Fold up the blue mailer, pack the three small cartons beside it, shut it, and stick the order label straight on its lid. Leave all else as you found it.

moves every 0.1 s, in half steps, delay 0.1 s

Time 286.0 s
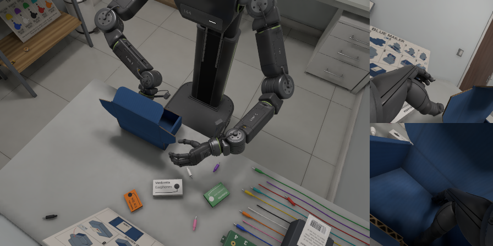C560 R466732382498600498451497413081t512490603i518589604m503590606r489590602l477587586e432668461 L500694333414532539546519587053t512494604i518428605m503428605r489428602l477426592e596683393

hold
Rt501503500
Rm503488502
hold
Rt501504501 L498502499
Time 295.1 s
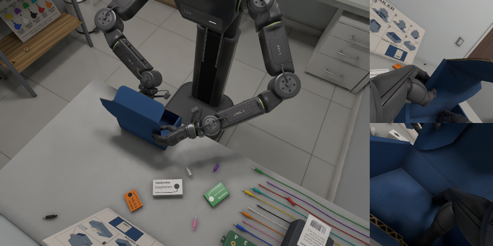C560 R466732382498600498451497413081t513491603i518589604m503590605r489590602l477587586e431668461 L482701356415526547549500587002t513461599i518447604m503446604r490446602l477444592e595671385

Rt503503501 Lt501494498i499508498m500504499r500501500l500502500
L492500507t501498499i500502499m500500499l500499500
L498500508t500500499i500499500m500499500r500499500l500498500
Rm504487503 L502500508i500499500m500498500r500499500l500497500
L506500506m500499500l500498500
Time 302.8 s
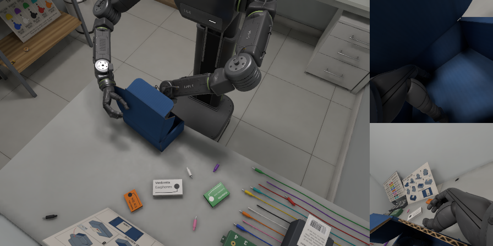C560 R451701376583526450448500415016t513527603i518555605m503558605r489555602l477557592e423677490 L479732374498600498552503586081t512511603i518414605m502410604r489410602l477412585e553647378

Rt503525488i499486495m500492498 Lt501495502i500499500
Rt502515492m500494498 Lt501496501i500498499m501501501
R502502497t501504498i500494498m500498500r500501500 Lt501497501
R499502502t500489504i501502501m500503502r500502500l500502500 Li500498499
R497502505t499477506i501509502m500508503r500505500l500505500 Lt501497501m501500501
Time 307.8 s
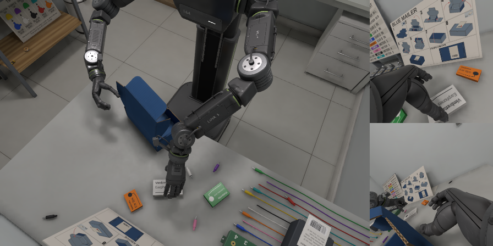C560 R438699387582526449448500415044t513511605i518567605m503567605r489568602l476570592e420676503 L492712311475597499497500600079t513507604i517417606m504414605r490414602l476416588e561642376

R501498503
R501500503
R499500502
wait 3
R463496481501498498500t500498500i500502500m500502500r500502500l500502500 L515470534498514499500
R423494458502496497500t500497500i500503500m500503500r500503500l500503500e504496433 L527442569497526498500
R394490439501498498500t500496500i500504500m500504500r500504500l501503500e506492405 L537422600496536500500
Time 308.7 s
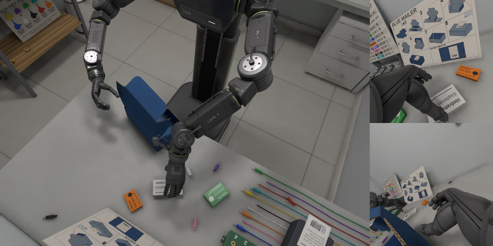C560 R435699386583525450448500414045t513510605i518568605m503568605r489569602l476571592e421676499 L493710313476597500500501600080t513507604i517417606m504414605r490414602l476416588e567638374

R389490436499500502500i500503500r500503500l501503500 L542420616496538500500m500499500r500499500
R418492453m500502500 L540422627498538499500
R455494474 L539428633498536499500t500501500i500497499l500498499e597452512
R483496490l500501500 L536434638498534499500e590456517
Rl499502499 L534442642498532499500t500501500i500497499m500499500r500499500e575466518
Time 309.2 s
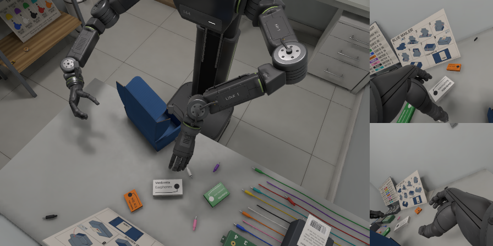C560 R419698376583525451449500414052t512507605i518572605m503572605r489572602l477574592e422675486 L500695335476597501524504597081t513508604i517416606m504413605r490413602l476415587e588627375

L530450644499530497500e563472518
Rl500499500 L525458646499528497500t500501500i501496499r500499500e548478516
L518470649500526496500l500499500e528482511
L511482649499526495500t500501500m500499500r500499500l500499499e509490505
L498500649498528492500e480492495
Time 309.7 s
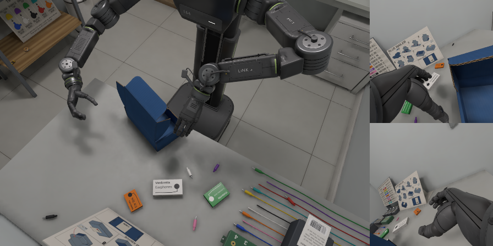C560 R418698376583526450449500414052t512507605i518572605m503572605r489572602l477574592e422675485 L505687364478598504542506591081t512509604i518413605m504412605r489412602l477414587e598623378

L483520642496530491500t500501500i500499500m500498500r500498500l500498499e450498487
L458550614495534485500r500499500e411508479
L436576576494536483500e386522478
L418592527493538480500e376530484
L411598486493536480500e386534490
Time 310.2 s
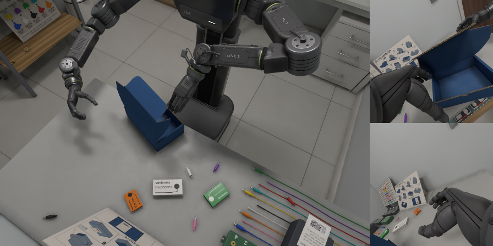C560 R418698376583526450449500414052t512507605i518572605m503572605r489572602l477574592e422675485 L499694386488599504561505579081t512510603i518412605m504411605r489410602l477413586e582625375

L412594452492536482500e395534498
L418592434493532484500e407536502
L440594445494522490500e429548503
L465600464e448562502
L483604481e467574504
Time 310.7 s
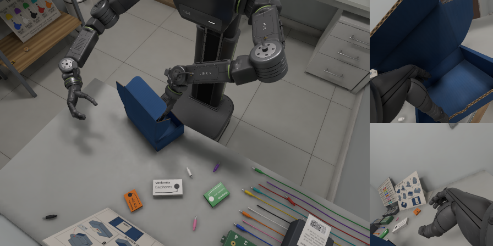C560 R418698376583526450449500414052t512507605i518572605m503572605r489572602l477574592e422675485 L483714377500600501576499565081t512510603i518412605m504410605r489410602l477412586e564633375

L494602490497502501500e474576506
L499590495e480568507
L500570496
L499542497499496502500
L500522500499490502500
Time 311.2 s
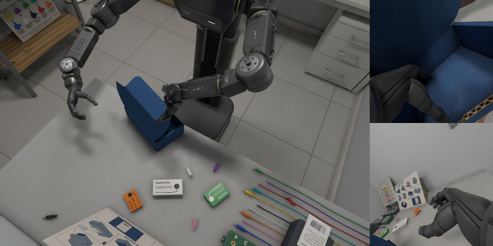C560 R418698376583526450449500414052t512507605i518572605m503572605r489572602l477574592e422675485 L481731375501600500577499564081t512510603i518413605m504411605r489410602l477412586e560644376

L503514499500484500500
L501512498501482498500
L500512496502478497500m499500501
L500512496502476497500t501500500
L502512497504474498500
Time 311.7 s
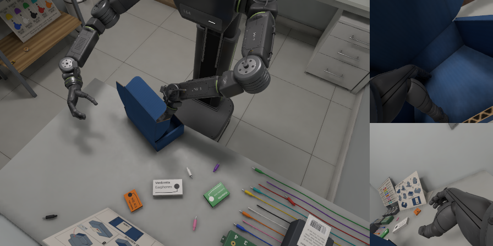C560 R418698376583526450449500414052t512507605i518572605m503572605r489572602l477574592e423675485 L481732375499600498570502571081t512511603i518413605m506411604r489410602l477412586e559647376

L504510498504474498500m497499502
L504510498504474498500i500498499m496500502
L504510498504476498500t502499500e480508507
L504512498504478498500
L505512496504480498500t502499500m495502502
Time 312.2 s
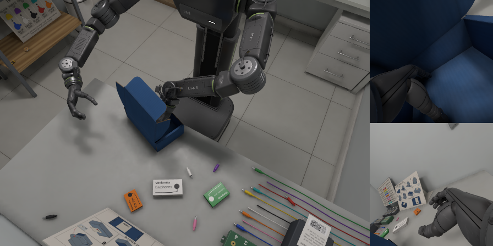C560 R418698376583526450449500414052t512507605i518572605m503572605r489572602l477574592e423675485 L480732375499600498558502581081t512511603i518414605m506408605r489410602l477412586e556648377

L505514496
L506518497m494503502
L506522497505494496500t502499500m494504502
L509526496
L509526496t502498501i500497499m494505502
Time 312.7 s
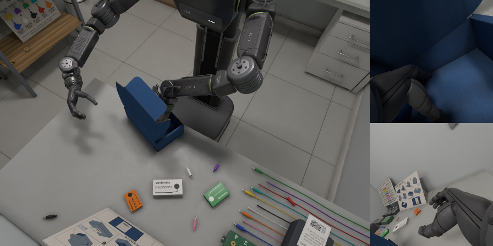C560 R418698376583526450449500414052t512507605i518572605m503572605r489572602l477574592e423675485 L479732375498600497553503585081t512511603i518414605m505408605r489410602l477412586e555649378

Lt503497501
Lt503495502m494506502
Lm494506502
Lt504494501m494507502
Lt504494501m493507502
hold
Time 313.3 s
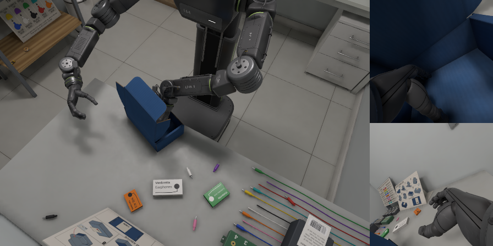C560 R418698376583526450449500414052t512507605i518572605m503572605r489572602l477574592e423675485 L479732375499600498553503585081t512510603i518412605m504408604r489410602l477412586e555649378

Lt504496501m493508503
R500502496 Lm493509503
R501502494 Lt502498501i500501500m497504501
Lt501494502i500503501m499504501
Lt501490503i500504502m499504501
hold
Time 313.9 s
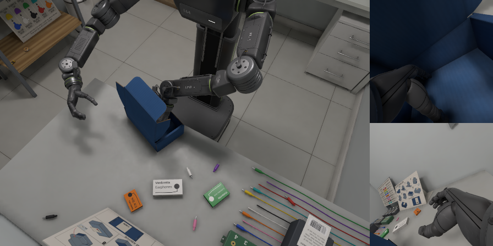C560 R418698376583526450449500414052t512507605i518572605m503572605r489572602l477574592e423675484 L479732375499600498553502585081t512511603i518414605m505408603r489410602l477412586e555649378

Lm498504502
Li499502501
Lt500493502i499501500
R498484496499498506500 Lt500495501i499500500m498504502
R493450496494490519500 Lt501497501
R488416497489482531500t500501500i500499500m500499500r500499500l500498500 Li500499500m498503502
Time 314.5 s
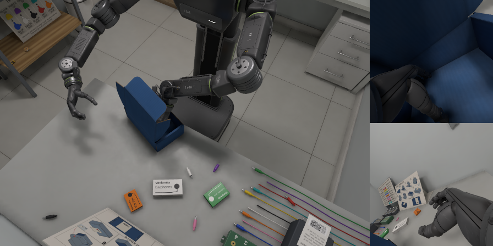C560 R418696376583528451450497414052t512507605i518572605m503572605r489572602l477574592e422674484 L479732375499600498552502585081t512511603i518413605m505408603r489410602l477412586e555649378

R488394505487476539500t500507500i500497500m500498500 Lt501498501
R492386514486474540500t500503500m500497500r500497500l500497500
R498384524487474543500t500507500i500496500e466438515
R503388534487474543500t500501500i500499500r500499500e467438525 Lt500494501i499501500m498504502
R511394545487474546500t500504500i500498500m500499500r500498500l500499500 Lt501494502
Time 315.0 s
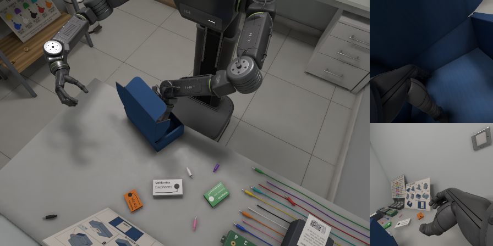C560 R416675379580546461468477408043t513513605i518568605m503569605r489569602l477570592e416663486 L479732375499600498552502585081t512511603i518413605m506408603r489410602l477412586e555649378

R517402554487476546500t501509498i500494499m500496499r500496500l500497500
R526412563487476546500t500499500i500499500m500499500
R535424571490476545500t500506499i500496500m500497500r500496500l500497500 Lt501495501
R542438575492478546500t499497500i500499500m500499500r500498500l500499500 Lt501497501
R550454577494480547500t500501500i500499500m500499500r500497500l500497500 L508516498i499500500m498503502
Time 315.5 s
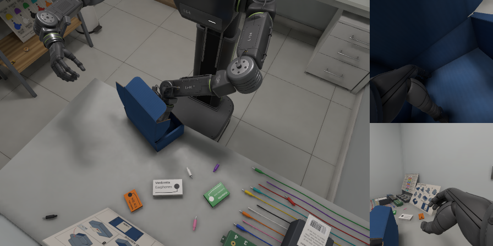C560 R420659393567567468493464407034t513518604i518564605m503566605r489565602l477567592e411653497 L479732375499600498552502585081t512511603i518412605m506408603r489410602l477412586e555649378

R556472576493480549500t500506499i500496499m500498499e489464575 L508502498
R562488573493482549500t500501500i500497500m500496500r500497500l500496500e493466572 L516492496504504498500
R567506568494482550500t500505500i500497500m500498500e498470572 L530488487504518498500
R571520561494484550500t500498501i500500501r500498500l500499500 L537488487503524499500t500494502i500502501m498504502
R574536556496484551500m500499500r500498500l500498500 L531488490t499496501
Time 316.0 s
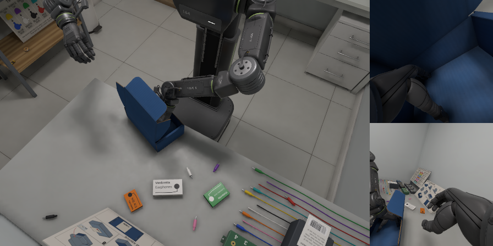C560 R430657406544585471516461409029t513521604i518560605m504563605r489561602l477563592e410647512 L483731373500600500558500581081t513508604i517412605m504410605r489410602l477412586e559647376

R574550547496486551500t500506499i500496500m500497500r500497500l500497500 L518492497500510500500t499503499i500498499m499500500
R571564536497486549500t500501500i500498500m500499500l500499500 Li500498499
R553552524498490536500t500501500i500498500l500499500 Lm500499500
R532532512t501507499i500495499m500498500
Rt500499500i500499500l500499500
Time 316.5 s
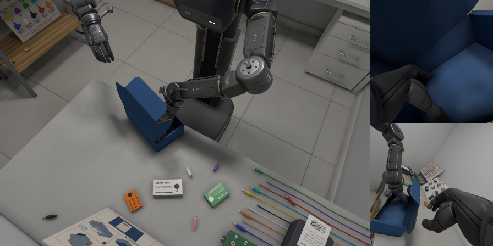C560 R441667413520594472534466412024t513522604i518557605m504561605r489559602l477561592e411645518 L484730373500600500562500579081t512510603i517415605m503410605r489410602l477412586e562646376

Rt500503500i500498500m500499500
Rt499495500i500503500m500498500
Rt500497500i500502500
hold
hold
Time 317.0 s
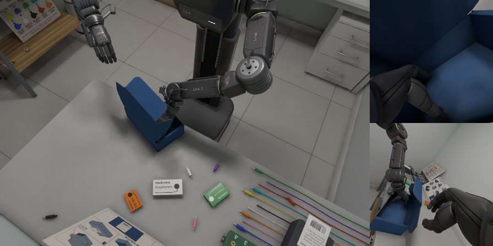C560 R442668413519594472534467412025t513521604i518558605m504558605r489558602l477560592e411645518 L485730373500600500562500579081t512510603i517415605m503410606r489410602l477412586e562646376

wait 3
R487478499500502488500t500498500i500501500m500501500r500501500l500501500 L502498501
R476466498499504481500t500499500i499500500r500500499l501500500 L502498501502500501500
R494486503499500495500i499500500m500500501r500500499l501500500
R524526511499496518500t500502500i500498500m500498500r500499500l500499500
R550562513497492537500t500504500m500499500
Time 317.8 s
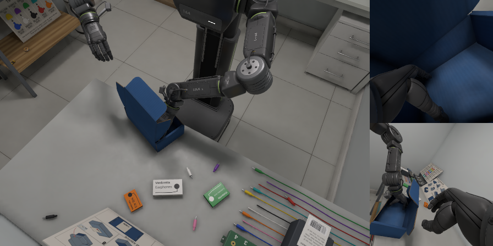C560 R440666413522593471533465412025t513520604i517558605m504558606r489558602l477560592e411645518 L484730373500600500562500579081t512510603i517415605m503410606r489410602l477412586e562646376

R563582511496490546500t500501501m500499500
R568592502494490550500t500503500i500498500m500498500l500499500
R567600495496490551500t500499500i500501500m500499500
R565606487495490553500i500501500
R564612481495490553500i500501500m500501500
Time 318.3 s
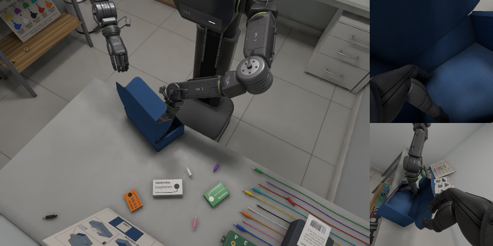C560 R451685413492595470548477416022t513522604i518557605m504556605r489558602l477559592e411651513 L484730373500600500562500579081t512510603i517415605m503410606r489410602l477412586e562646376

R562616476493490552500
R561618470493490552500
R559622462493490552500
R553624459494490550500e546590420
R529612461497492537500
